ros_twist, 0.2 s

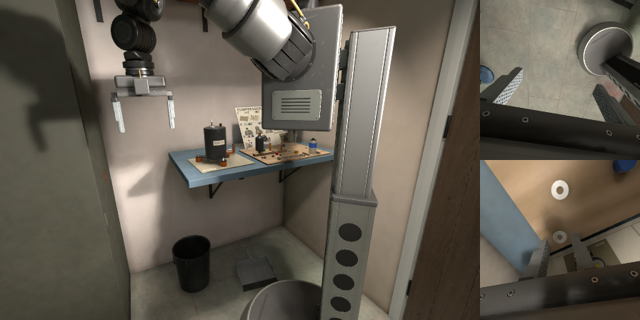R 202 -831 39, 0 0 -100, 85 53 0, 34. L 401 300 283, 0 0 -100, -73 -69 0, 110. Base. Camera -37 750 356, 36 -89 -28, -93 -37 -3

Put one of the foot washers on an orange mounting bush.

right_twist: {linear: {x: -0.004, y: 0.003, z: -0.038}, angular: {x: 0.00, y: 0.00, z: 0.00}}
right_gripper: {position: 0.034}
left_twist: {linear: {x: 0.000, y: 0.000, z: 0.000}, angular: {x: 0.00, y: 0.00, z: 0.00}}
left_gripper: {position: 0.110}
cmd_vel: {linear: {x: 0.000, y: 0.000}, angular: {z: 0.00}}
